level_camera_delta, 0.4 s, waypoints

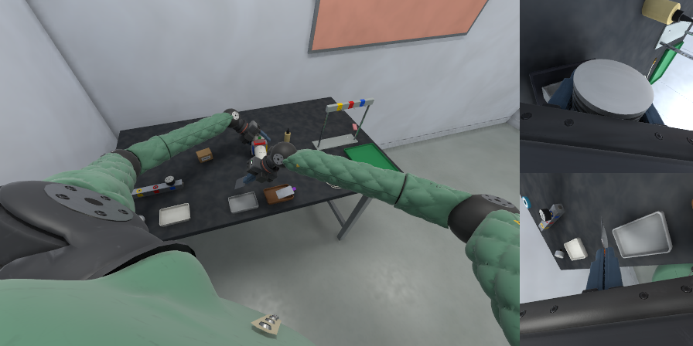R -52 658 529, -63 77 11, 78 63 5, 0. L 15 729 824, 72 69 -6, 70 -71 10, 65. Camera 803, 0 76 65, 100 0 0

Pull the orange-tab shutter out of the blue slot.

R500520486481483522501 L502522500499500500490
